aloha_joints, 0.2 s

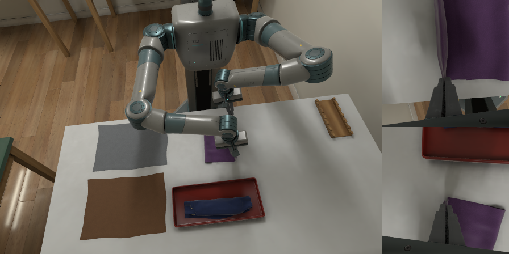R joints 89 15 -89 92 -89 80 -99, 601 58 921, 0 20 -98, -7 -98 -20, 3. L joints 110 16 -110 134 98 -77 109, 378 85 921, 0 20 -98, -7 -98 -20, 3. Torso joints 664. Base. Camera 1036 -133 1934, -51 1 -86, 11 99 -6
[1.912, 0.279, -1.928, 2.345, 1.715, -1.348, 1.904, 0.02, 1.555, 0.255, -1.553, 1.612, -1.545, 1.390, -1.722, 0.02, 0.664, 0.000, 0.000, 0.000]

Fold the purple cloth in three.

[1.931, 0.152, -1.921, 2.259, 1.810, -1.413, 1.924, 0.00, 1.521, 0.361, -1.503, 1.690, -1.537, 1.317, -1.766, 0.00, 0.664, 0.000, 0.000, 0.000]
